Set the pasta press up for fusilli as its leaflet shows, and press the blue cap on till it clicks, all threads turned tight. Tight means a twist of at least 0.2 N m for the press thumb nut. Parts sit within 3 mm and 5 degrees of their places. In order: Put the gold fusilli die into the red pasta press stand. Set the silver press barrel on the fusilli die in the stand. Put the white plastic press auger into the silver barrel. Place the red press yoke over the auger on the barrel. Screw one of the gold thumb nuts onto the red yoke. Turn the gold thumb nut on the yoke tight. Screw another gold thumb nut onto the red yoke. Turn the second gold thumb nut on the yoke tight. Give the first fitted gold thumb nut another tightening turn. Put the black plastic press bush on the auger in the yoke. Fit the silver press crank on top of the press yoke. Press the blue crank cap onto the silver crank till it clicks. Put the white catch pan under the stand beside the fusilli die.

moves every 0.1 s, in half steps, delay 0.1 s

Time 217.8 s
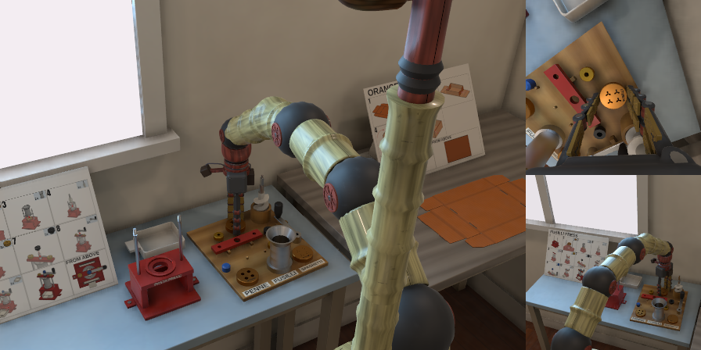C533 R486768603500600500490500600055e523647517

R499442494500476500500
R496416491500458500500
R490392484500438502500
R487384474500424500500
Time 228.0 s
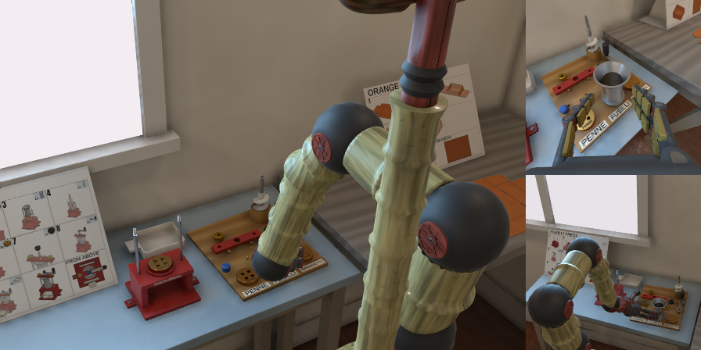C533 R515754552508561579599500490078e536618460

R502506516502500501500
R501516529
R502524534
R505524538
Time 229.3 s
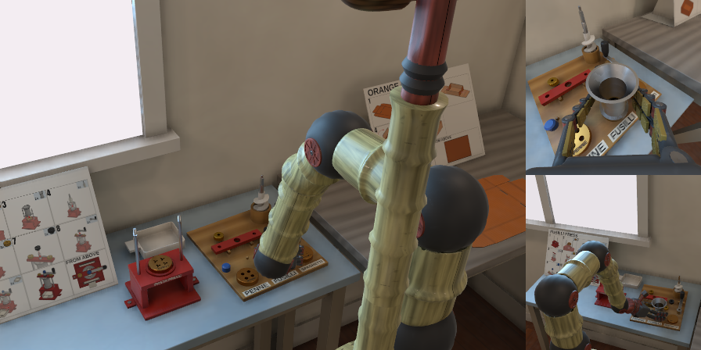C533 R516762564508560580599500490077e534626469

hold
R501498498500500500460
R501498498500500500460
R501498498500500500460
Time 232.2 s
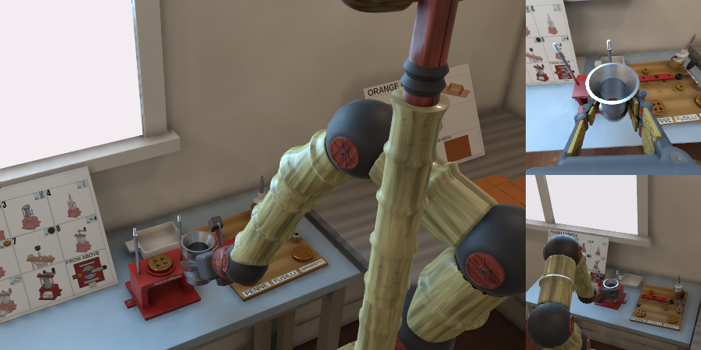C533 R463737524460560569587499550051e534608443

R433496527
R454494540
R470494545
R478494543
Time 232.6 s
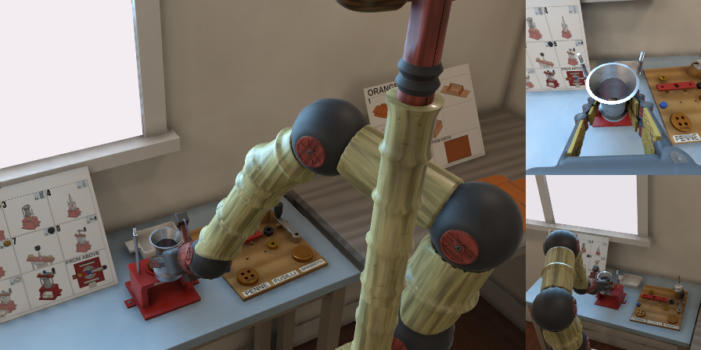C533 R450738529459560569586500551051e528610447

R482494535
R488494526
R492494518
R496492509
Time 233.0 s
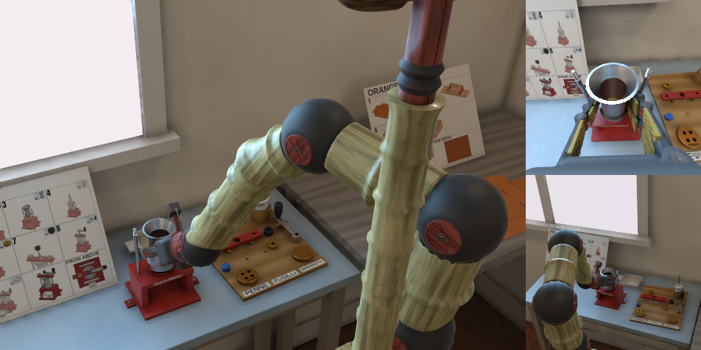C533 R445738537459560569586500551051e524613452

R499492504
hold
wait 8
R504494501
hold
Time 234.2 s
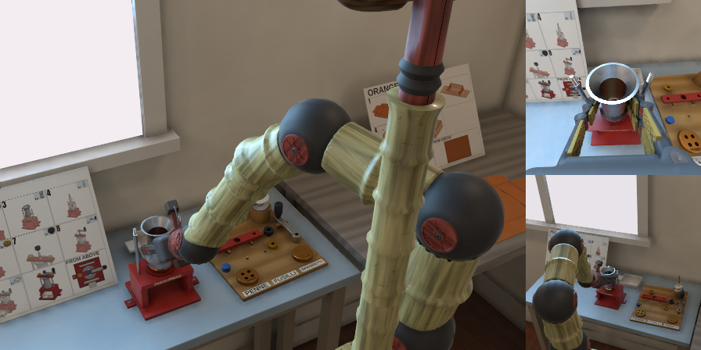C533 R445738539459560569586500551051e524613452

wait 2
R504494499
R506496499
R506498499501500498500
R506500499
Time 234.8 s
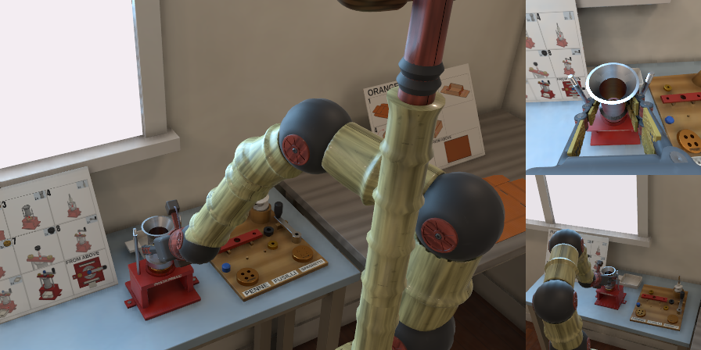C533 R445738539459560569586499551051e524613452

R504502499
R504502499
R504502499
R506502499
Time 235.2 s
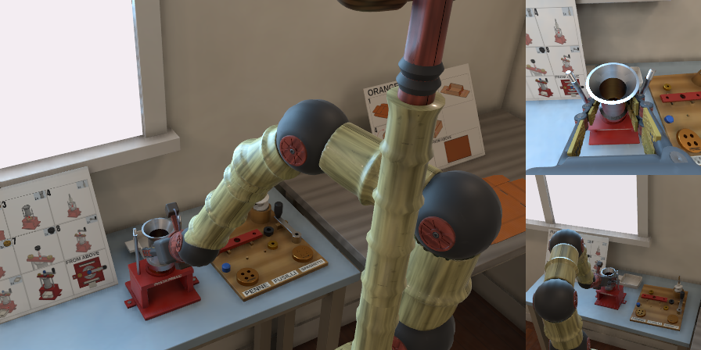C533 R445740539460560569586499551051e523614452

R506504499
R504506501
R504508501
R504504501
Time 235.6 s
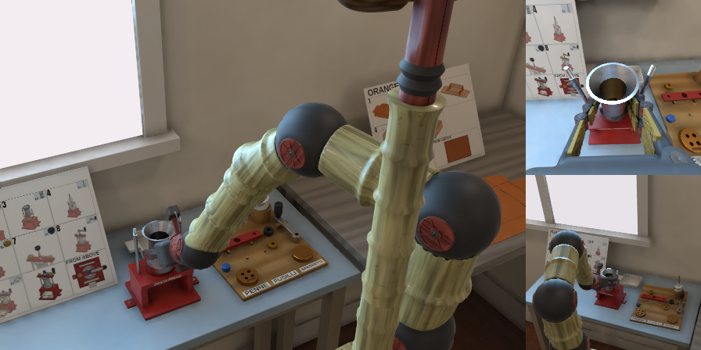C533 R445742539459560569586499551051e522615453

R506500499
hold
hold
R504500501500500500510
R504496501500500500508
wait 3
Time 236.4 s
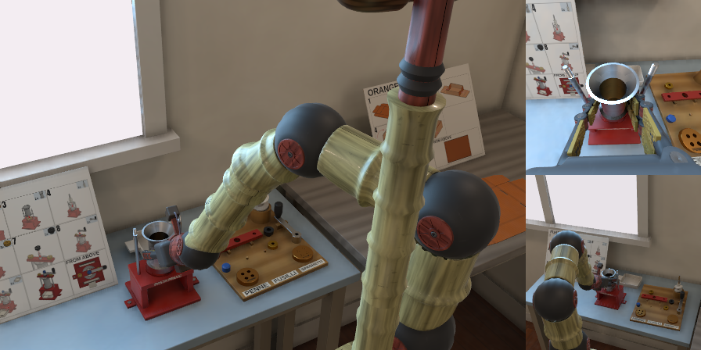C533 R445742539459560569586499551052e522615453

hold
hold
hold
hold
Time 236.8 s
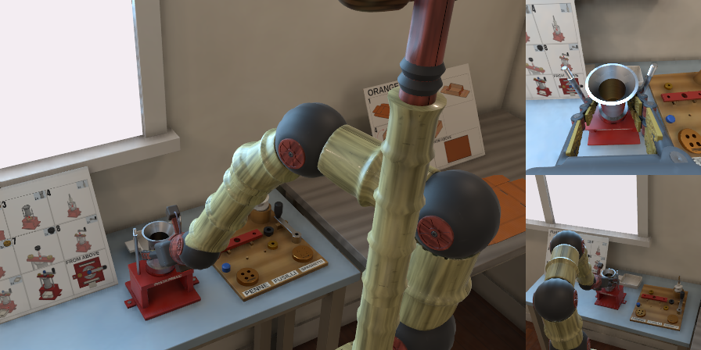C533 R445742539460560569586499551059e522615453

hold
R507492494
R511486487
R517476477
R521470468
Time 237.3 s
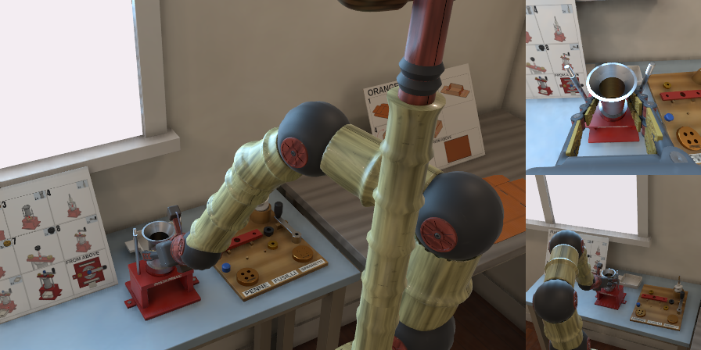C533 R447740537460560569586499551059e523614452

R524464465
R529464466500500500471
R537460476
R549460488
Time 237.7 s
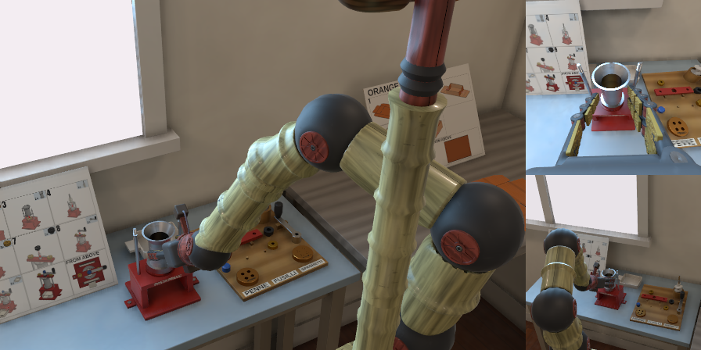C533 R453732529459560569586499551059e531606445

R565458513498502500500
R579462536498506500500
R582470562498512499500
R578482580495520497500
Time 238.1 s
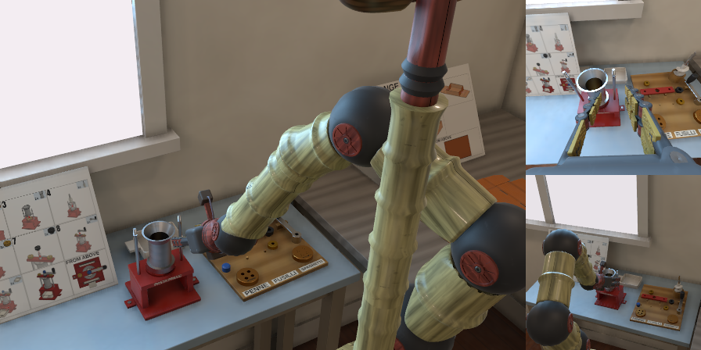C533 R468725536462561570588500548040e541602442

R565490595495528497500
R556498601495534497500
R553502606495536497500
R551504607493536498500
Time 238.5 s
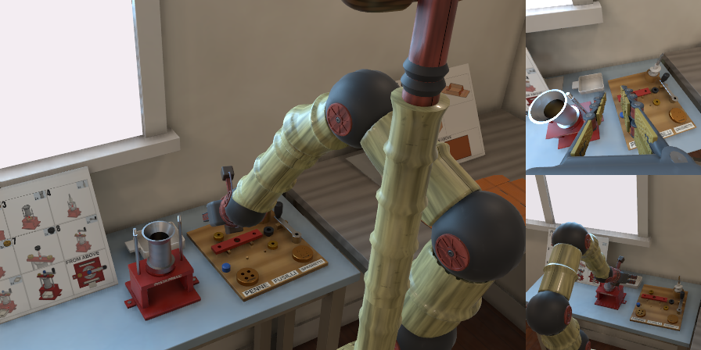C533 R480725557478564573596500528030e537600453

R553504606493536498500
R553502604493536498500
R555504604496536499500
R554508602496534499500
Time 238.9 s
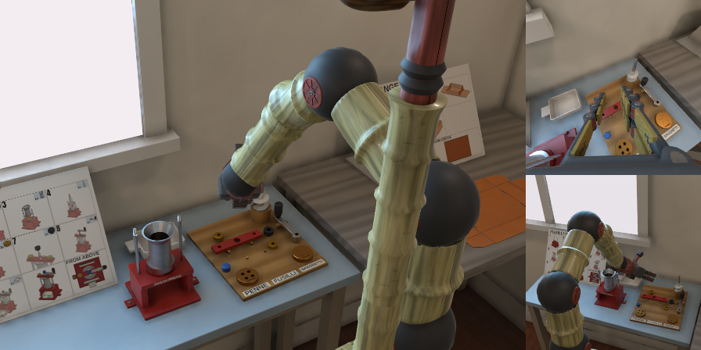C533 R490726579497569573600500504030e531600471

R554514600496528499500
R549522597496520501500
R540530585500512500500
R530532569502506500500
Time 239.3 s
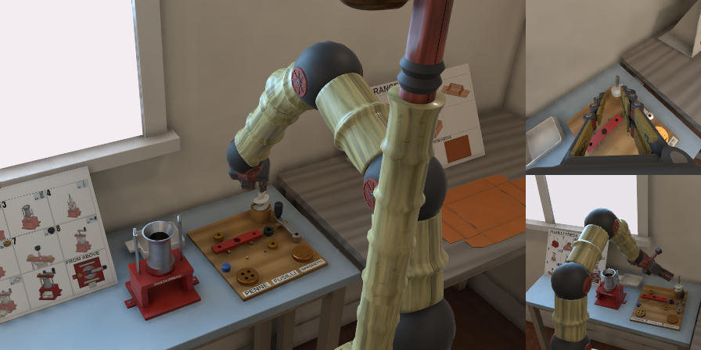C533 R499730598507571570599501489030e529604483

R517524545
R508514525
R502506508
hold
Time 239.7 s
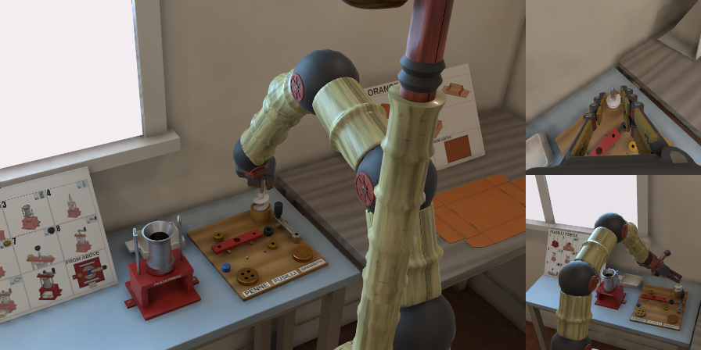C533 R503736607509571570599500488030e529611492

hold
R501496498500500500500
hold
hold
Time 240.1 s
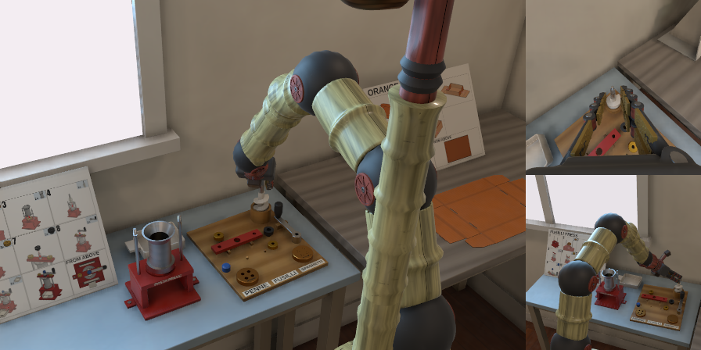C533 R503735607509571570599500488030e529611492

R499498496
hold
hold
hold
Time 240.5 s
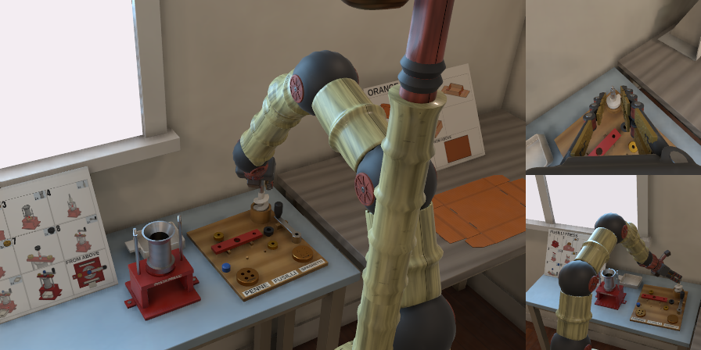C533 R503736607509571570599500488030e529611492

hold
hold
R499496496
R499496494
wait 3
R500500502
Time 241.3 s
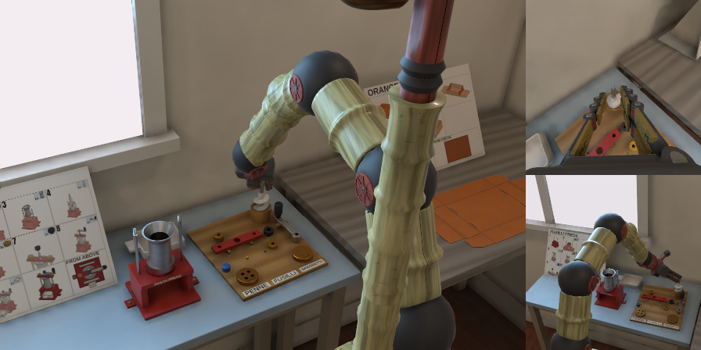C533 R502736606509571570599500488030e529611492

R502506508
R504516516
R503522522
R503522522
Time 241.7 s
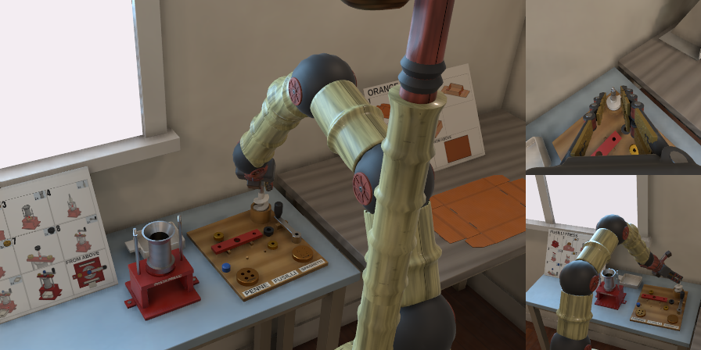C533 R503739610509571570599500487030e528615495

R503520520
R503512512
R501504506
R500498502
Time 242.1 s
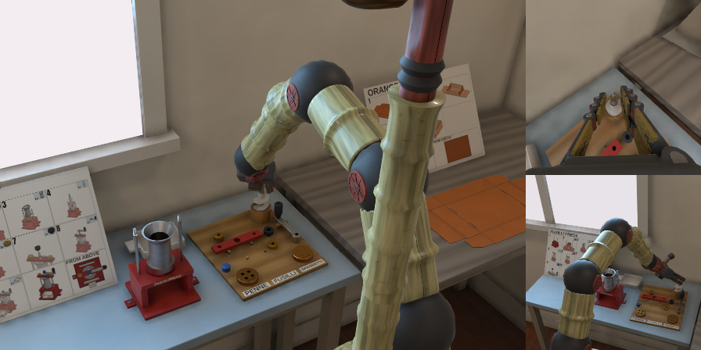C533 R503743614509571570599500487030e528618498

R501498498
hold
R501496496500500500470
hold
hold
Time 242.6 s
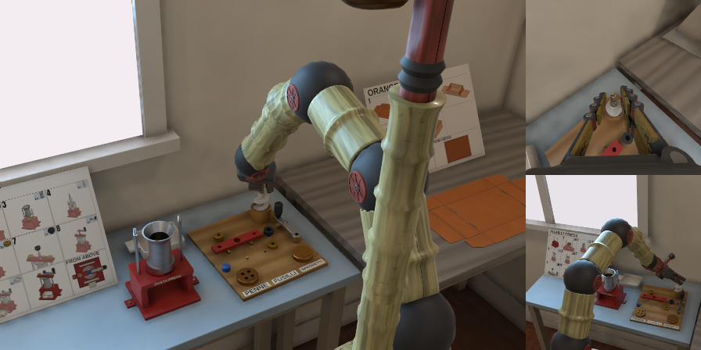C533 R503743614509571570599500488030e528618498

hold
hold
hold
hold
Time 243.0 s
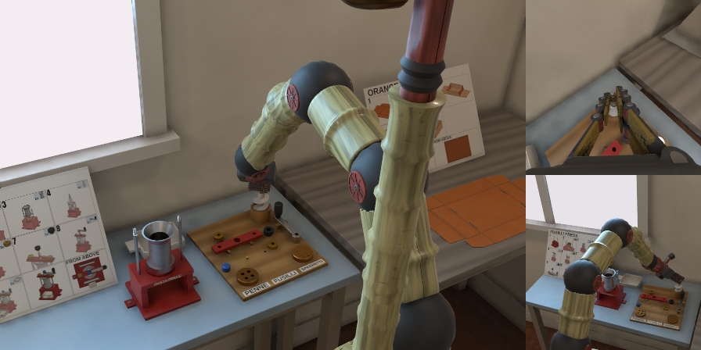C533 R503743614509571570599500488011e528618498

hold
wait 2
R500490498
R500480498
R500466498
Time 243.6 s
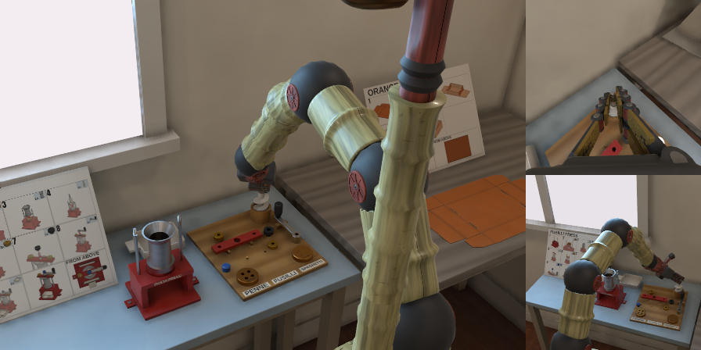C533 R503742614509571570599500488011e528618498

R501456496
R499446494
R498438490
R488428484
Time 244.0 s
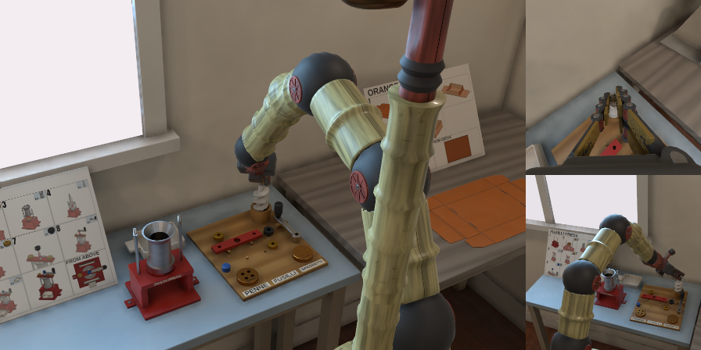C533 R503733613509571570599500488011e529610495

R479424472
R466422455500502500500
R456428439
R450434430
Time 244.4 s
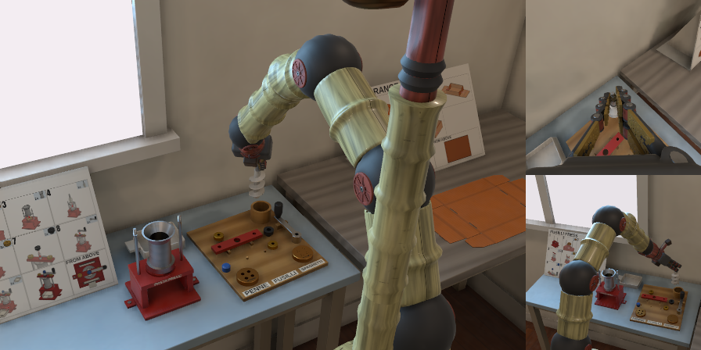C533 R499720608509571570599500487011e529602488

R444440425500502500500
R444446423500504500500
R441450422
R441450422500502500500
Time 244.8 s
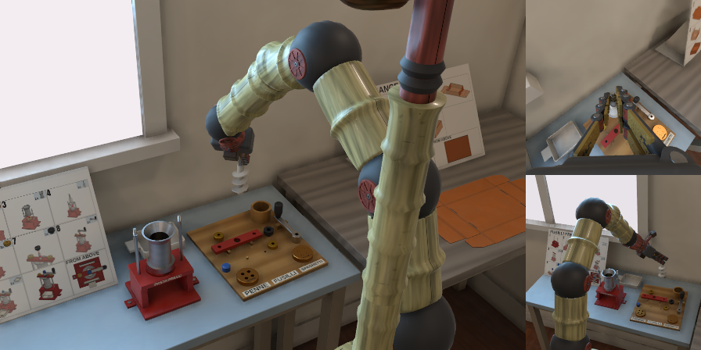C533 R488708593510570570599501486011e526593476

R444448423500502500500
R446448423500504500500
R444448423
R444448423
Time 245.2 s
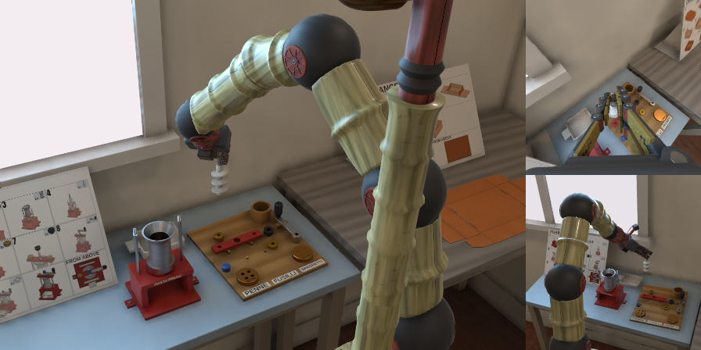C533 R474697575511570570599501483011e524585462

R444448423500502500500
R441452422
R441460422498502500500
R439476422
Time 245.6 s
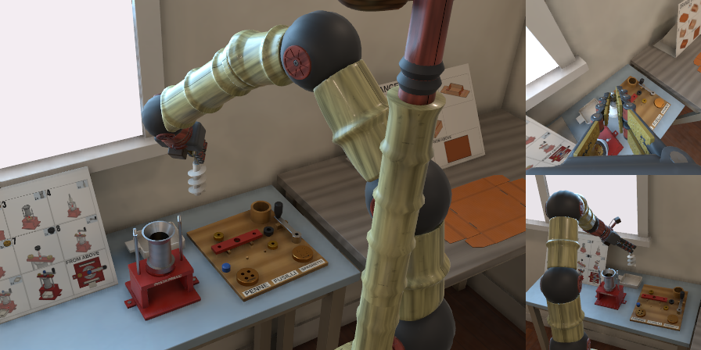C533 R462687558512570570598501482011e522581453

R438492425
R442514432500500500500
R450534440
R465548459
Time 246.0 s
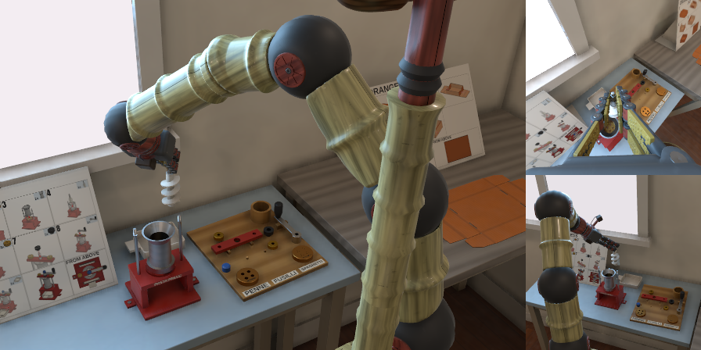C533 R450686545513570570598500482011e518582449

R480552476
R495552489
R501548496
R503540497
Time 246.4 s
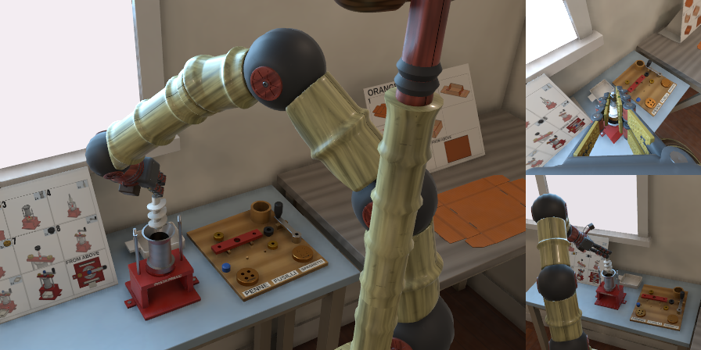C533 R444699539513570570598500482011e510588450

R504534499
R504524499
R504514499
hold
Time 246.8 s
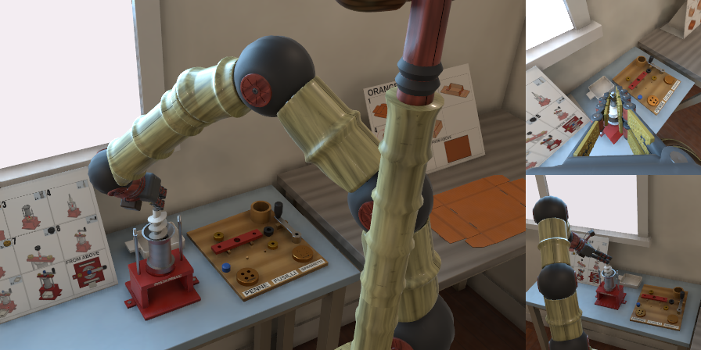C533 R444706538513570570598500482011e507590451

hold
hold
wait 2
R504498501
R505498503
